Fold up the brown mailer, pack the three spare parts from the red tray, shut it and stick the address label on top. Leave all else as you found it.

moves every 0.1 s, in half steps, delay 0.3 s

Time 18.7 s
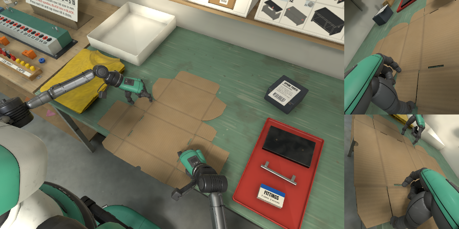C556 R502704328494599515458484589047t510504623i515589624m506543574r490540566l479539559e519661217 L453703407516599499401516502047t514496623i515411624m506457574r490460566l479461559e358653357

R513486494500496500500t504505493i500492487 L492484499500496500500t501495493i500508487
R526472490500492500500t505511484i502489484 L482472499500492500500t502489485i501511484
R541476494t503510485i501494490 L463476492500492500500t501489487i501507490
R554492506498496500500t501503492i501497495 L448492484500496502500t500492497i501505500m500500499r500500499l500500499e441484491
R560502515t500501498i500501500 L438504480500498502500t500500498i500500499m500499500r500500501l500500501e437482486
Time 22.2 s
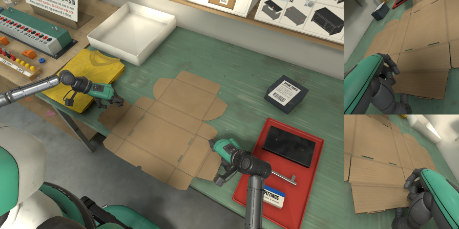C556 R530698335495599511453488588026t515519606i516577607m506543575r490540566l479539559e525658230 L425696396512599501401512497026t515481606i516423607m506456574r490460566l478461559e329642349

R458502524t503497501 L538502476t502502500e515506508
R460510520t502496501 L538508478t501504501
R467514515t501495502 L531512481t500505502
R498504498t501493502 L498502500t500506502
R534488479t500492502 L465486519t499507502
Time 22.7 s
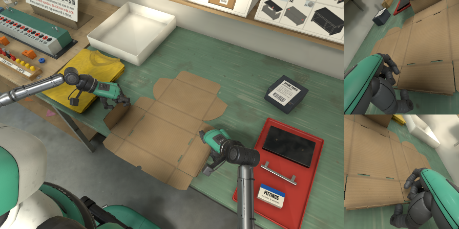C556 R522693340495599511454488588023t519522604i516577607m506543575r490540566l479539559e525659234 L434691391512599500401512497022t519477604i516423607m506456574r490460566l478461559e332642351

R551458471t499494501 L449462529t499506501
R547442473t498497500 L451444529t498503501
R527460482t498500500 L469460517t498500500
R509486493t498502499
L500500502t499498499
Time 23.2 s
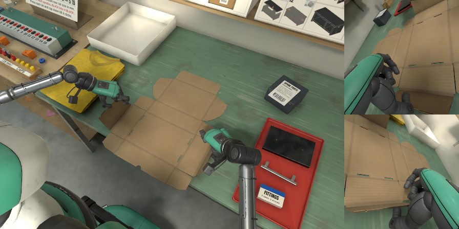C556 R526688338494599511454488588030t519515607i516577607m506543575r490540566l479539559e527656232 L430686393512599500401512497029t518484607i516423607m506456574r490460566l478461559e328638351

hold
Lt500499500
Lt513493503i500492504m500500505r500500501
Lt538476502i501470508m499489532r500500517l501502505
Lt550455491i503447498m497446551r496473548l497493528
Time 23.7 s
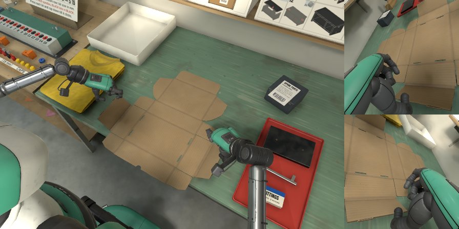C556 R528684336494599511454488588028t516517606i516577607m506543575r490540566l479539559e528655231 L428683394512599500401512497028t516483606i516423607m506456574r490460566l478461559e328637351

Lt540440475i507446486m498403529r493421546l487457544
Lt509438467i508467485m500403494r493402516l478424524
Lt489455474i508485489r496423484l483425497
Lt489478485i504497497m501487491r500475487l494464490
Lt494497499i499509509m500507506r500496497l500490493
